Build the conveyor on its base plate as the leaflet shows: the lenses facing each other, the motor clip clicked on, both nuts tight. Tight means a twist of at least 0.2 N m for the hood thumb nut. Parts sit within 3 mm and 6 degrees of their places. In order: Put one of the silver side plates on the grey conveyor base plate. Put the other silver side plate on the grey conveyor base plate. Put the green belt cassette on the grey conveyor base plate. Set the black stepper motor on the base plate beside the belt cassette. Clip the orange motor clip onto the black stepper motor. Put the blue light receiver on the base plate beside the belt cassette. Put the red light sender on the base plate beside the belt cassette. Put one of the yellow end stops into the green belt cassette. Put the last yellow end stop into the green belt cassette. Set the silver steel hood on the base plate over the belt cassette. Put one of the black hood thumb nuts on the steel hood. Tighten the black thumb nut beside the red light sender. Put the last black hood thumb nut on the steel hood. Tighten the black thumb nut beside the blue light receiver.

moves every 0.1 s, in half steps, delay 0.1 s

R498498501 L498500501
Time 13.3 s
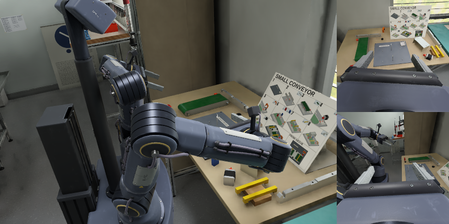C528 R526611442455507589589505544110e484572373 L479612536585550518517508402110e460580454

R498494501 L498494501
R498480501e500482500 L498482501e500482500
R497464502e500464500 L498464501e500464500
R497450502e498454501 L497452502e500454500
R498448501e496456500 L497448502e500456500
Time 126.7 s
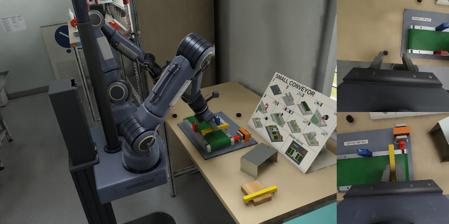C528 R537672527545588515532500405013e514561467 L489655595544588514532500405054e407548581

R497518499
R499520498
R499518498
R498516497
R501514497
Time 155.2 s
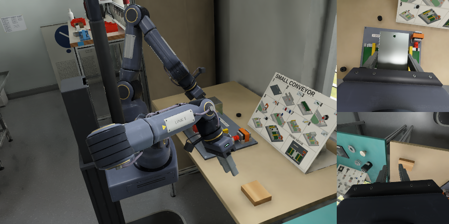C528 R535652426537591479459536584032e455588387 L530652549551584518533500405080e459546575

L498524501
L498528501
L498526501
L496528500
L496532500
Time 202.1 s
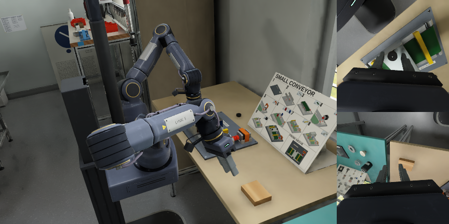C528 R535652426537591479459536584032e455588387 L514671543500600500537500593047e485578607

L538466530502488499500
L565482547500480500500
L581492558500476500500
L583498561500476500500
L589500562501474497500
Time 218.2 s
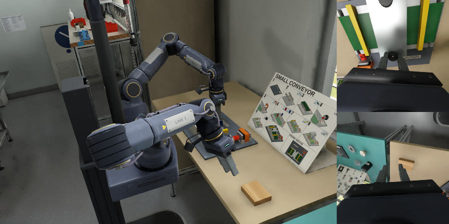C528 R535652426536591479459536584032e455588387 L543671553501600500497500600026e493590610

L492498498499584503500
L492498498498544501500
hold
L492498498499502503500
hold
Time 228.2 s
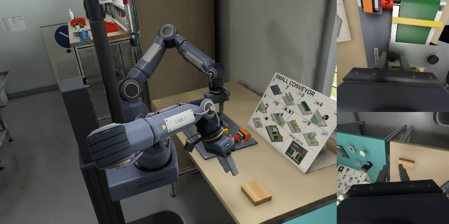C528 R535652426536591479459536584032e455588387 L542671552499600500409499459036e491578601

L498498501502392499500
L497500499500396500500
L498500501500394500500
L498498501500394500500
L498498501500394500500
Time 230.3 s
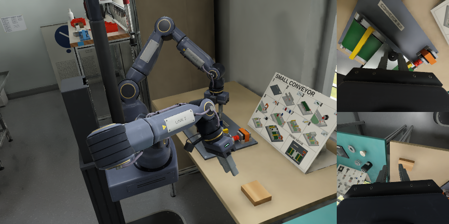C528 R535652426536591479459536584032e455588387 L542671553500600500583500445026e489565586

L497498499500602500500
L497498499500606500500
L499498498499606498500
L499498498499608498500
L499498498497608499500
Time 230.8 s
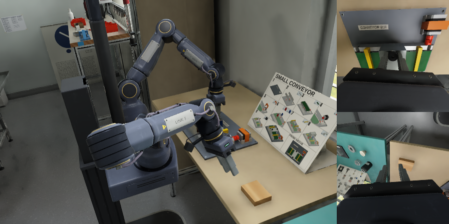C528 R535652426537591479459536584032e455588387 L542671553500600500511500401026e490570593

L499498498497606499500
L498498497497608499500
L500498496497606499500
L499498494498608501500
L497498495498606501500
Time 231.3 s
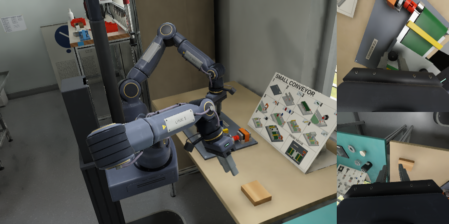C528 R535652426537591479459536584032e455588387 L542671553500600501423500436026e491576600

L497498495498608501500
L497498495498608501500
L496498493498608501500
L496498493497608502500
L494498494497608502500
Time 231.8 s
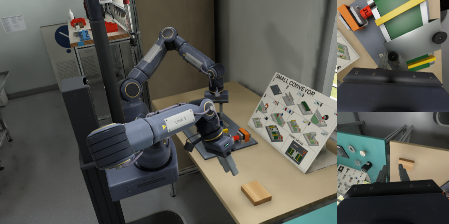C528 R535652426536591479459536584032e455588387 L542671553501600501404500528026e492582605

L494498494498608501500
L494498494498608501500
L494498494498608501500
L492498495498610501500
L492496495498608501500
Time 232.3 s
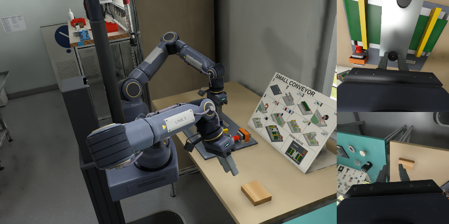C528 R535652426536591479459536584032e455588387 L543671553501600500470500595026e493589609

L492496495498608501500
L493496497499600503500
L492496498499566503500
hold
hold
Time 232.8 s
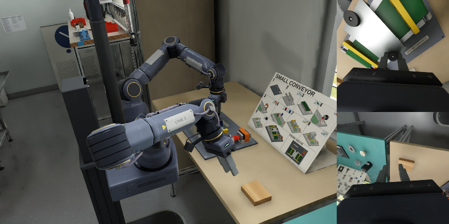C528 R535652426536591479459536584032e455588387 L543671553500600500553500585026e494595612

hold
L492496498500500500510
hold
hold
hold
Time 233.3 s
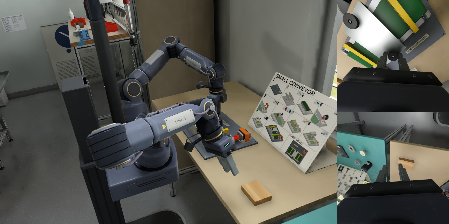C528 R535652426537591479459536584032e455588387 L542671552500600500554500584036e494595612

L498500501
hold
L498500501498476501500e501506502
L498498501500434500500
L498498501500404500500
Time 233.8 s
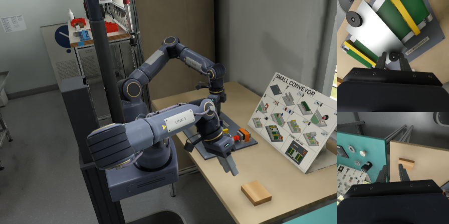C528 R535652426537591479459536584032e455588387 L542671552500600500543501590036e494595612

L498498501500394500500
L497500499500392500500
L498498501500392500500
L498498501500392500500
L498498501500392500500
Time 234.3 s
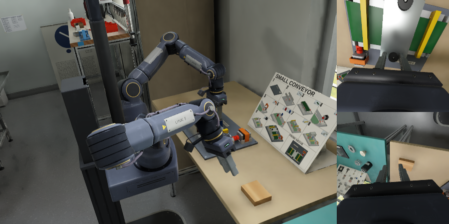C528 R535652426536591479459536584032e455588387 L542671553500600500450500587036e493589609

L496498500500394500500
L497498499500394500500
L498498501500394500500
L498498501500392500500
L496498500500392500500
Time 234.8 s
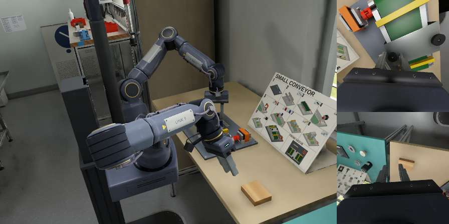C528 R535652426536591479459536584032e455588387 L542671553500600500400500507036e492582604

L497498499500392500500
L498498501500394500500
L498498501500392500500
L498500501500394500500
L497498499500394500500
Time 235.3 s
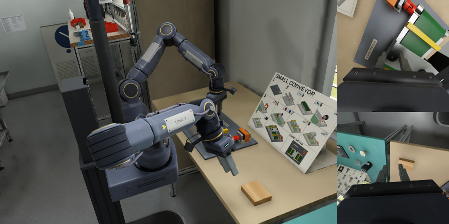C528 R535652426536591479459536584032e455588387 L542671552499600500447499415036e491574597

L497498502502394499500
L497498502502394499500
L498498501500392500500
L497498499500394500500
L497498499500394500500
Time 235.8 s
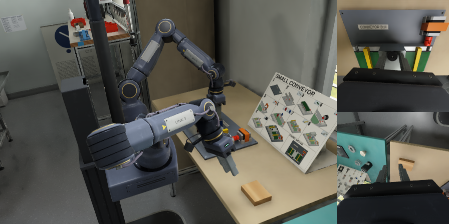C528 R535652426536591479459536584032e455588387 L542671553500600500532500405036e490569592

L498498501500394500500
L497500502500416500500
L497500502500458500500
hold
L498498501
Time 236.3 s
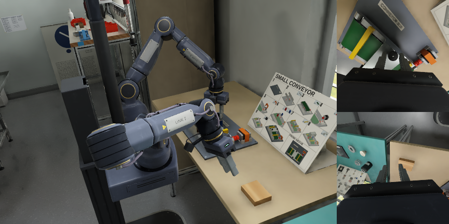C528 R535652426536591479459536584032e455588387 L542671553500600500585500447036e489565586

L498498501500502500464
hold
hold
hold
hold
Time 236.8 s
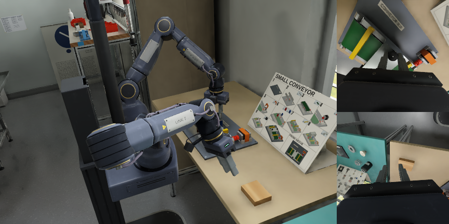C528 R535652426536591479459536584032e455588387 L542671553500600500584500446027e489565586

hold
L497498499500522500500
L497498499500564500500
L497498499500596500500
L497498499500608500500
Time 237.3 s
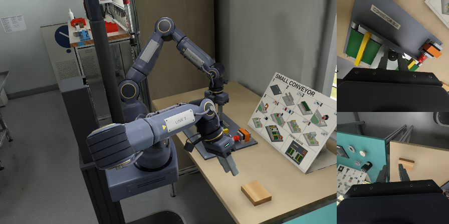C528 R535652426536591479459536584032e455588387 L542671553500600500565500424026e489566588

L497498499500608500500
L499498498499608498500
L499498498499606498500
L499498498499606498500
L498498497497606499500
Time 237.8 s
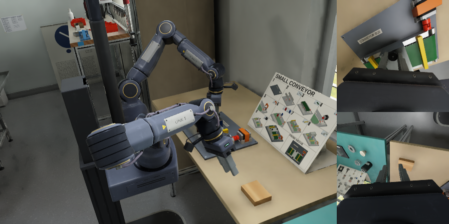C528 R535652426537591479459536584032e455588387 L542671553500600500473500404026e490572595

L498498497497608499500
L498498497497608499500
L497498495498608501500
L497498495498610501500
L497498495498608501500
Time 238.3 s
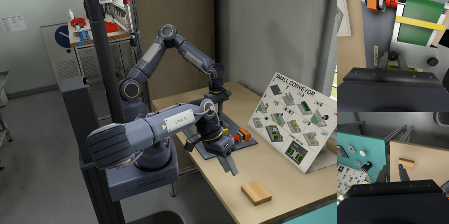C528 R535652426537591479459536584032e455588387 L542671553500600501405500470026e491578601

L497498495498608501500
L496498493498608501500
L494498494498606501500
L494498494498608501500
L494498494498606501500
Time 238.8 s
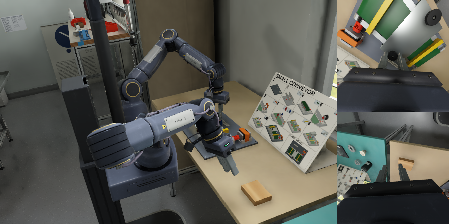C528 R535652426536591479459536584032e455588387 L543671553501600501422500562026e492585607

L494498494498608501500
L492498495499606503500
L492498495499608503500
L492498495499608503500e507534515
L493498497499606503500
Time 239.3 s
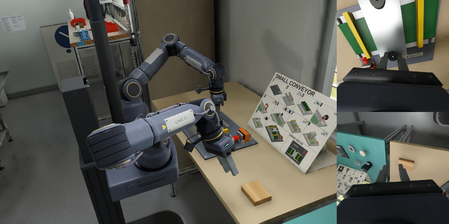C528 R535652426536591479459536584032e455588387 L543671553501600500509500600026e493591610

L493498497499582503500
L493498497499542503500
hold
hold
L493498500499500503510
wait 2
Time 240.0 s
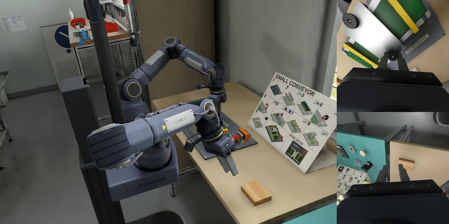C528 R535652426536591479459536584032e455588387 L543671553500600500554500584026e494596612

hold
hold
L497498499
L497498499500492500500
L497498499500456500500
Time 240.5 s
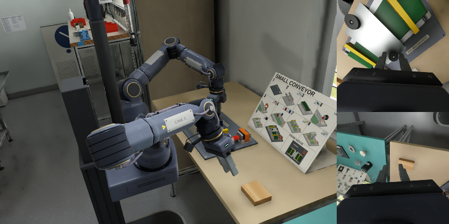C528 R535652426537591479459536584032e455588387 L542671553500600500552500585036e494596612

L498498501500418500500
L498500501500398500500
L498500501500394500500
L498498501500392500500
L498498501500392500500e497480488
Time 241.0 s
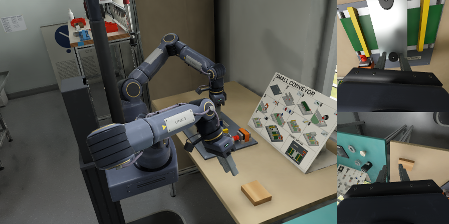C528 R535652426537591479459536584032e455588387 L542671553500600500478500598036e493591610

L497498499500392500500
L497500499500392500500
L497498502500394500500
L497498502500394500500
L498498501500394500500
